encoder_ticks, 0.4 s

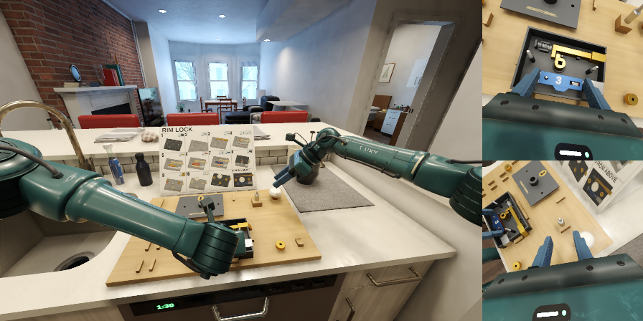R joints 97 44 -96 68 -54 63 -51, 619 -203 1047, 25 61 -75, 92 -39 -1, 39. L joints 106 12 -114 117 -126 77 115, 454 3 965, 66 0 -75, 0 -100 1, 83. Torso joints 397. Base. Camera 121 -12 1359, 90 -11 -41, -13 -99 0
3147,2551,961,2823,1428,2760,1468,39,3255,2181,745,3380,610,2929,3359,83,397,0,0,2048

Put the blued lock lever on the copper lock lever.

3147,2551,961,2823,1428,2760,1469,32,3255,2185,746,3379,616,2926,3353,98,397,0,0,2048
